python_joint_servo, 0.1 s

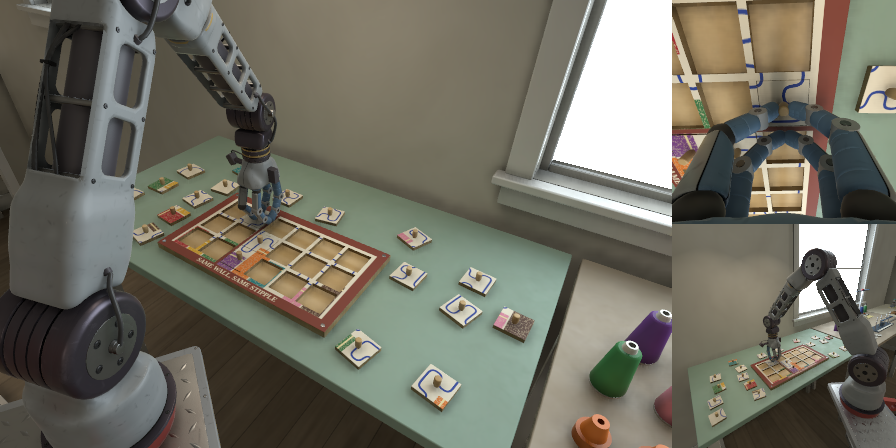R joints 40 28 113 0 39 16, 687 -324 36, 0 0 -100, 55 -83 0, 6, tips 18 -11 146, 18 11 145, -18 6 146, -18 -4 146. Torso joints 334. Base. Camera -123 -160 604, 74 -32 -59, -39 -92 1
arm.servo_j([0.705, 0.480, 1.976, -0.002, 0.685, 0.284])
arm.gripper.move(0.006)
arm.move_thumb(0.018, -0.011, 0.146)
arm.move_index(0.018, 0.011, 0.145)
arm.move_middle(-0.018, 0.006, 0.146)
arm.move_ring(-0.018, -0.004, 0.146)
torso.move(0.334)
base.move(0.000, 0.000, 0.000)

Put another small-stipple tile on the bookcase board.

arm.servo_j([0.704, 0.481, 1.974, -0.005, 0.688, 0.287])
arm.gripper.move(0.010)
arm.move_thumb(0.018, -0.013, 0.146)
arm.move_index(0.018, 0.012, 0.145)
arm.move_middle(-0.018, 0.007, 0.146)
arm.move_ring(-0.018, -0.006, 0.146)
